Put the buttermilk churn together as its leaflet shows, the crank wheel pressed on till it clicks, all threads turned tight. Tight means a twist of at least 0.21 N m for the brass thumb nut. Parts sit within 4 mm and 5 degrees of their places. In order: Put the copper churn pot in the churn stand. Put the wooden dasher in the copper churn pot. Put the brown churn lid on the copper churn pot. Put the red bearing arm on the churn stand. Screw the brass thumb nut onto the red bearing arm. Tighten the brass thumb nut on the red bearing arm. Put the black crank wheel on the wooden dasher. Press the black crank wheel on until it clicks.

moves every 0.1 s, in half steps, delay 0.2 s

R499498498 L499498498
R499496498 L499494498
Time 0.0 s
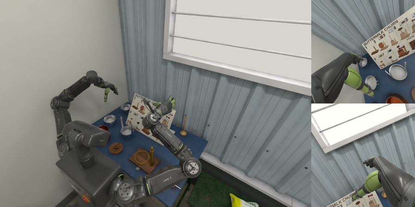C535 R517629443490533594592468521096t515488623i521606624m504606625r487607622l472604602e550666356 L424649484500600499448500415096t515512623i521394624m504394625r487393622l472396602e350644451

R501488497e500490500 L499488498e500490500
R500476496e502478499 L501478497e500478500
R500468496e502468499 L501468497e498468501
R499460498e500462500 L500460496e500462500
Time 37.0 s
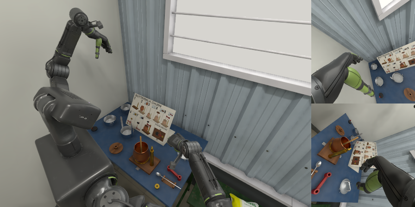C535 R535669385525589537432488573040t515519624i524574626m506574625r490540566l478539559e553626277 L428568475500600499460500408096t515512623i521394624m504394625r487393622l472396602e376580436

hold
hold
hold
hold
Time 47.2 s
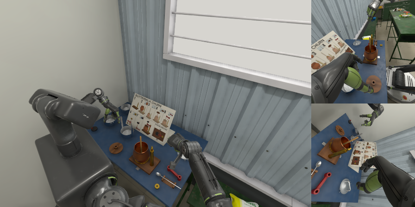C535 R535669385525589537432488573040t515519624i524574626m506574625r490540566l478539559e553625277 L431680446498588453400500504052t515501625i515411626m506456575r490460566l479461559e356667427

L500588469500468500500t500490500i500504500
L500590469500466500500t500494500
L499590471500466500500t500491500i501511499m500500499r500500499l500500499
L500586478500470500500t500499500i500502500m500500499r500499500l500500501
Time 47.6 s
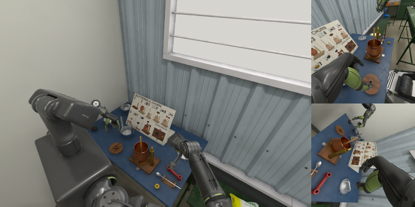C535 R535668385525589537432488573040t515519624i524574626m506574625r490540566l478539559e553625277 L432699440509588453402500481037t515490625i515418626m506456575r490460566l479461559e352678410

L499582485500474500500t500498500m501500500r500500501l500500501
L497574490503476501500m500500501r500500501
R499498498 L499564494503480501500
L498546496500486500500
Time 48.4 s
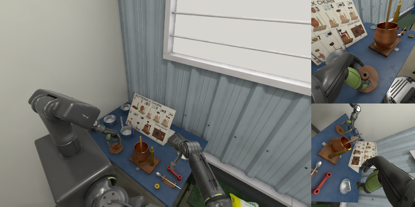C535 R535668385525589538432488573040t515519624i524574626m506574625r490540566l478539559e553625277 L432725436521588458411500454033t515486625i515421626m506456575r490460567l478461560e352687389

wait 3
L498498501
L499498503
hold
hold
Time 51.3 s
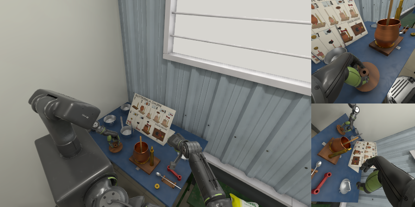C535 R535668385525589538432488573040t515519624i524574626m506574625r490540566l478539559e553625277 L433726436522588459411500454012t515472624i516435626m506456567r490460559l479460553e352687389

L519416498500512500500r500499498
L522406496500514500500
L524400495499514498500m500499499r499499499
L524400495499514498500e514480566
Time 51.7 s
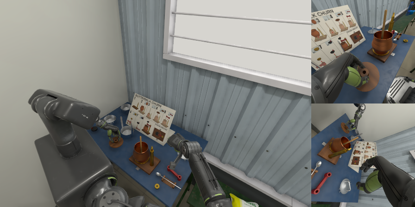C535 R535668385525589537432488573040t515519624i524574626m506574625r490540566l478539559e553625277 L436708435518589457408500461012t515472624i516435626m506456564r490458556l478459551e351683399

L523400493500516500500e520476573
L527400491500518500500
L532404489499518498500
L545412483497518499500
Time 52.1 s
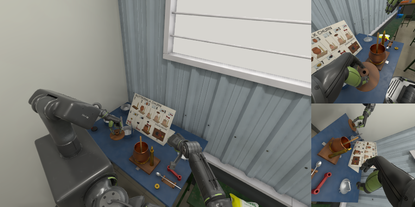C535 R535668385525589537432488573040t515519624i524574626m506574625r490540566l478539559e553625277 L442686434513589455404500473012t515472624i516435626m506455563r490458556l478459551e355677415

L559422476498518501500
L573436467500518500500e571468577
L583452460499516498500t503485496r500499500e590488561
L590468456499516498500e602504546
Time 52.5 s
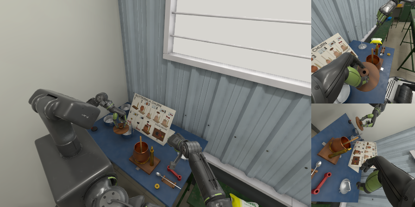C535 R535668385525589537432488573040t515519624i524574626m506574625r490540566l478539559e553625277 L454670429506588454401499486012t515472624i516435626m506455563r490458556l478459551e366668433

L592480456501516497500e611510533
L587486455501514497500
L578490460499512498500
L562500468499510498500
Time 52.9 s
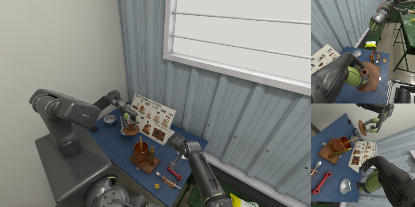C535 R535669385525589537432488573040t515519624i524574626m506574625r490540566l478539559e553625277 L473665420500588453400499498012t516472625i516435626m506455563r490457556l478459551e389669441

L543508475501508497500
L522516485
L506520495
L497514499
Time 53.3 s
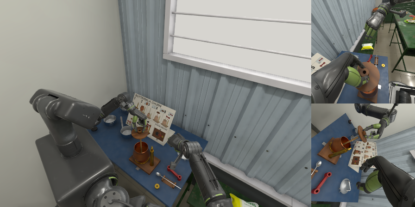C535 R535669385525589538432488573040t515519624i524574626m506574625r490540566l478539559e553625276 L484667415498588453400500504012t516472625i516435626m506455563r490457556l478459551e400671441

hold
L498498501
hold
hold
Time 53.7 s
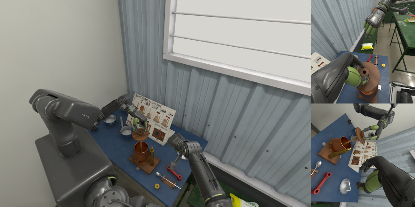C535 R535668385525589538432488573040t515519624i524574626m506574625r490540566l478539559e553625276 L484669415498588453400500504012t516472625i516435626m506455563r490457556l478459551e399672440

L498504501502500499500
L496512502
L496516502502500499500
L498514501
L499512498
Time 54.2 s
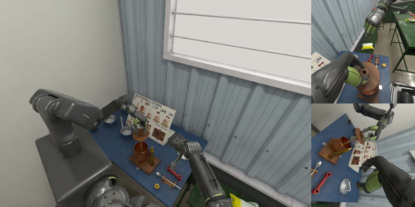C535 R535668385525589538432488573040t515519624i524574626m506574625r490540566l478539559e553625276 L484671416499589454400500504012t516472625i516435626m506455563r490457556l478459551e398673439

L499512498
L497506499
hold
hold
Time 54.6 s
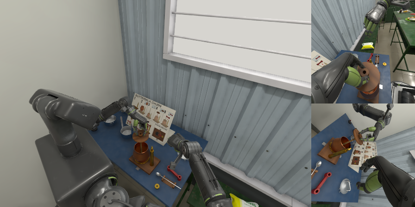C535 R535668385525589538432488573040t515519624i524574626m506574625r490540566l478539559e553625276 L484674416499589454400501504012t516472625i516435626m506455563r490457556l478459551e397674438

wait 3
L497498499
hold
hold
L498514496
L498532496
L498546496
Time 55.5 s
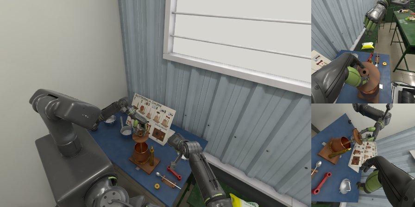C535 R535668385525589538432488573040t515519624i524574626m506574625r490540566l478539559e553625276 L484675416499589454400501504012t516472625i516435626m506455563r490457556l478459551e396674438

L499552498
L499556498
L498554496
L498546496
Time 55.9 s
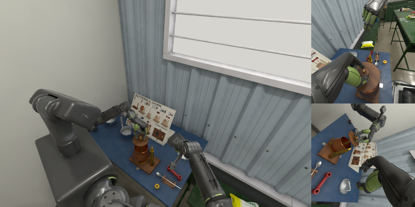C535 R535668385525589538432488573040t515519624i524574626m506574625r490540566l478539559e553625276 L484686415499589454400500504012t516472625i516435626m506455563r490457556l478459551e393678434

L499536498
L499528498
L499524498
L499520498503500501500
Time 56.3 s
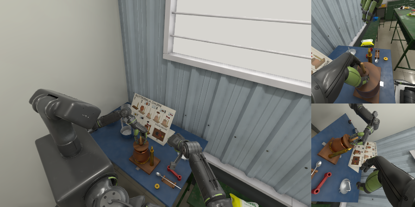C535 R535668385525589538432488573040t515519624i524574626m506574625r490540566l478539559e553625276 L484695415499589454400501504012t516472625i516435626m506455563r490457556l478459551e390681431

L497516499
L497508499500500500500
hold
hold
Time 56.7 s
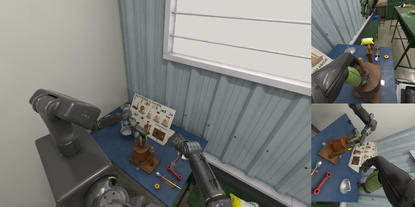C535 R535668385525589538432488573040t515519624i524574626m506574625r490540566l478539559e553625276 L484700415498589455400500504012t516472625i516435626m506455563r490457556l478459551e389682430

Lt501492498i500508498
L499496498500498500500t501500500i500501500
L499488498t500502500i500498500
L497476499t500504500i501496500
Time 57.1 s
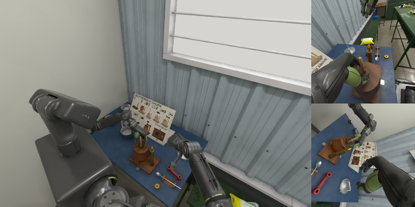C535 R535668385525589538432488573040t515519624i524574626m506574625r490540566l478539559e553625276 L484700415498589455400500504013t516473625i516434626m506455563r490457556l478459551e389682430

L498462501t500508500i501491500m500501503r500501502l500501501
L498452501t499507500i499492500m500500506r500501504l500501504
L499450498t499504500i499496500m500500506l500501503e517492512
L499456498m500500506r500501506l501501505
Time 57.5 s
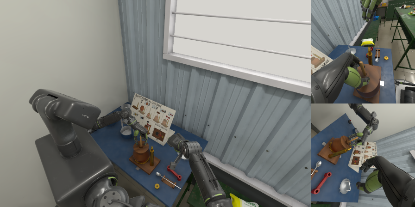C535 R535668385525589538432488573040t515519624i524574626m506574625r490540566l478539559e553625276 L484693415499589455400500503024t516480625i516426626m506456566r490458558l478459553e391680433

L499466498m500501505r500501505l501501504
L497476499m500501504r500501505l501501504
L497486499t500499500r500500502
Lr500500501
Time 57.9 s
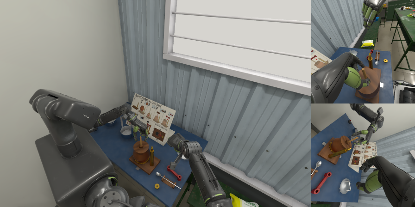C535 R535668385525589538432488573040t515519624i524574626m506574625r490540566l478539559e553625276 L484685415499589455400500503025t515481625i515426626m506457573r490460565l479461558e394678435

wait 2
Lt500501500i500499500m500500501
Lt499508501i501491501m499499512
Lt499519501i504479501m498485535
Lt500526499i506476499m499463546
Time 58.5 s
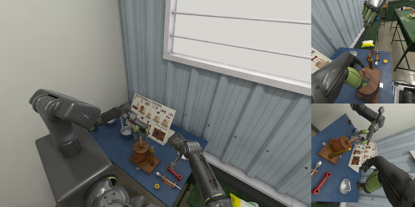C535 R535668385525589538432488573040t515519624i524574626m506574625r490540566l478539559e553625276 L484685415499589455400500503027t515483625i516423626m506457577r490460566l479461559e394678435

Lt501523497i506481497m500443536
Li505488497m502453516
Lm502472502
hold
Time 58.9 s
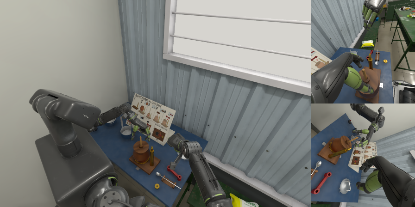C535 R535668385525589538432488573040t515519624i524574626m506574625r490540566l478539559e553625276 L484685415499589455400500503095t515510623i523397625m505404626r490460566l479461559e394678435

hold
R513498494500504500500 L497482499502498499500t500485501i500514501m500510500
R531498487502508499500 L499464498504494500500t500483501i500516501m500512500
R550498480502512499500 L501444497506490504500t499485501i500514500m500512500
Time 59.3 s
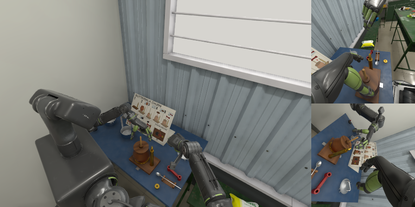C535 R536668385525589537433488573040t515519624i524574626m506574625r490540566l478539559e552625276 L484684415499589455400500502096t516508624i524398625m507397625r490460566l479461559e394678435

R565498473501516497500 L507434492506486504500t499486500i500512500m500512500
R576498470503520496500 L528442480511482504500t500485500i500513500m500512500
R587500469503522496500 L553462468513478505500t500487500i500513500m500512500
R591500467503522496500 L573492458513478505500t500495500i500510500m500512500
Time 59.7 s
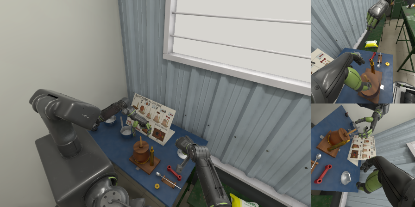C535 R550668380531588535442488580040t515519624i524574626m506574625r490540566l478539559e550626269 L487672413501592461400498492056t515487624i524418625m507414625r490460566l479461559e402672439

R586500467503522496500 L584518453512480506500t500498500i500505500m500510500
R575498472503520496500 L587530451511480504500t500498500i500503500m500505500
R562496477501516497500 L588532453511480504500t500497500m500503500
R545496483501512497500 L586534454512480503500t501491499i499505500m500504499
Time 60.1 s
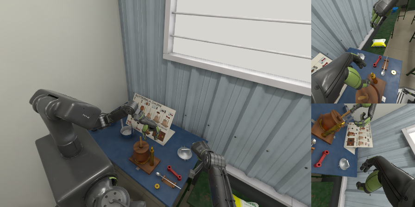C535 R570669373538587532455487589040t515519624i524574626m506574625r490540566l478539559e548627264 L505674404503595470403495476039t515481624i524427625m506426625r490460566l479461559e422672436

R528498489502508499500e500492496 L584536453512480503500t500499500i499500500m500501500
R511498495e500494500 L580546454513478505500t500501500i500499500e575488462
R502496499499502498500 L575556457513476505500e567486459
L563566465513476505500e554500451
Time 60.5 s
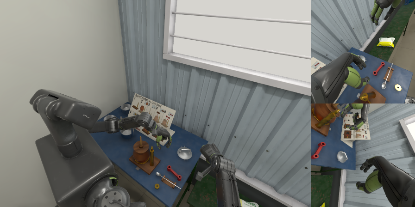C535 R577669370540587530461486591040t515519624i524574626m506574625r490540566l478539559e548626263 L524683394503598479408494461034t515477624i523429625m507428625r490460566l479461559e440671427

L552576470512478503500e543512446
L540586476512480503500
L527590482511482504500e521512461
L514596489509482505500e519496480
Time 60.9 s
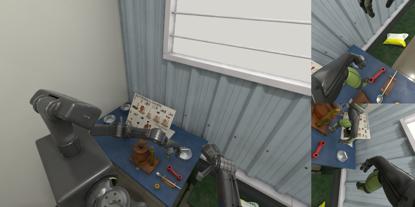C535 R578669370541587529461487591040t515519624i524574626m506574625r490540566l478539559e548626263 L537699388503599490416496445036t515479624i524428625m507428625r490460566l479461559e450672416

L506594495510482502500e521484492
L501582497508486503500e521482492
L497568499506488504500e519486489
L497548499505490502500e513496485
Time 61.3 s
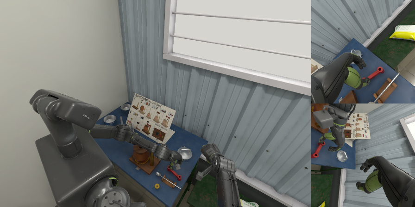C535 R577669370541587529461487591040t515519624i524574626m506574625r490540566l478539559e548626263 L539719387500600497424498435036t515479624i524428625m507428625r490460566l479461559e454670413

L497530499504494500500e506504486
L496514500
L496504500
hold
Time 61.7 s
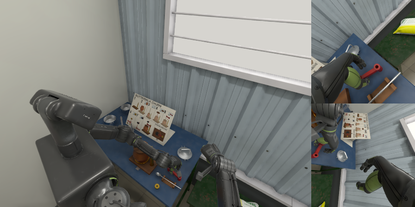C535 R577669370541587529461487591040t515519624i524574626m506574625r490540566l478539559e548626263 L539727387500600500427500432036t515479624i524428625m507428625r490460566l479461559e456670411

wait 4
R495496503
hold
hold
hold
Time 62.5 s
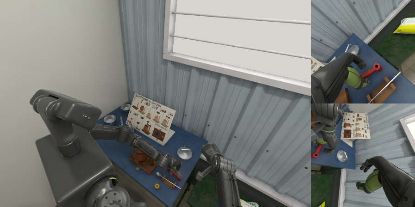C535 R577669371541587529461487591040t515519624i524574626m506574625r490540566l478539559e548626263 L539727387500600500427500432036t515479624i524428625m507428625r490460566l479461559e456670411

L497512504500498500500t500495500i500505500m500505500
L498528505
L497532504i500505500m500505500
L496528500t500496500i500505500m500505500
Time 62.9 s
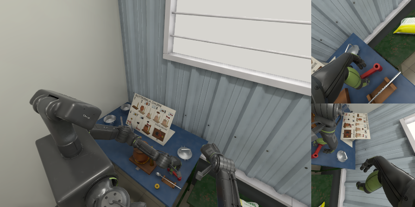C535 R577669371541587529461487591040t515519624i524574626m506574625r490540566l478539559e548626263 L539729387499600500428500431031t515476624i524430625m507430625r490460566l479461559e456671410

L496516500t500496500i500505500m500505500
Lt500496500i500505500m500505500
L498498501t500496500i500505500m500505500
Lt500496500i500505500m500505500
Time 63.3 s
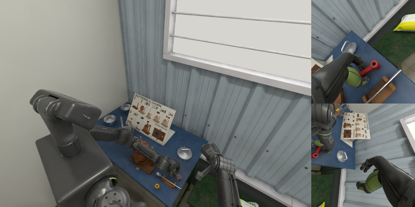C535 R577669371541587529461487591040t515519624i524574626m506574625r490540566l478539559e548626263 L539735387499600500428500431020t515471624i524437625m506437625r490460566l479461559e455673409

Lt500496500i500505500m500505500
Lt500496500i500505500m500505500
Lt500495499i499502499m500502499
Lt501485495i498506497m499506496r500500498l500499498
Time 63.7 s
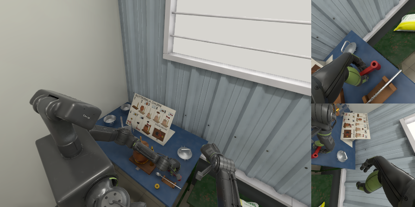C535 R577669371541587529461487591040t515519624i524574626m506574625r490540566l478539559e548626263 L539735388499600500428500431011t515468625i524442626m507442626r490460566l479461559e455673409

Lt502476490i498510495m499510494r500500497l501500497
Lt503475490i498512495m499511494l501500497
Li498513495m499512494r500500497l501499498
R496498500 Lr500500497l501500498
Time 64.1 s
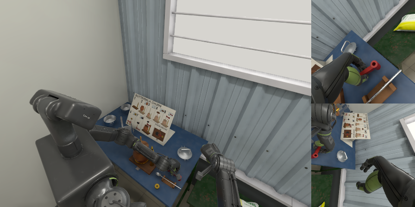C535 R577669371541587529461487591040t515519624i524574626m506574625r490540566l478539559e548626263 L539735388499600500428500431008t515466624i523442625m506442625r490460563l479461557e455673409

Ll500500498
L496496502t502476490r500500497l500500498
hold
Lr500499497l500499498
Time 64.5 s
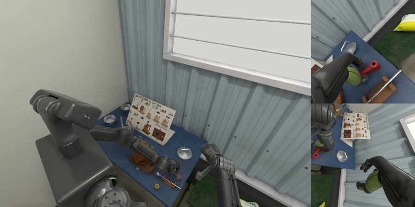C535 R577669371541587529461487591040t515519624i524574626m506574625r490540566l478539559e548626263 L539735388499600500428500431008t515466624i524442625m506442625r490460560l479460554e455673409

hold
hold
L497480499r500499499l500499499
L497462499
